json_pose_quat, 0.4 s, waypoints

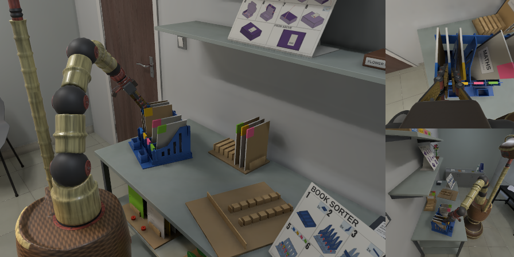R 492 574 218, 53 -8 -84, -4 -100 7, 6. Base. Camera -27 -1064 917, 40 81 -44, 90 -44 -1
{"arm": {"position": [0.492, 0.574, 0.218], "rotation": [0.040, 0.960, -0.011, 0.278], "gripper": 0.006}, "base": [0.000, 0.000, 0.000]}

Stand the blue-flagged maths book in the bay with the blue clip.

{"arm": {"position": [0.492, 0.573, 0.215], "gripper": 0.021}}
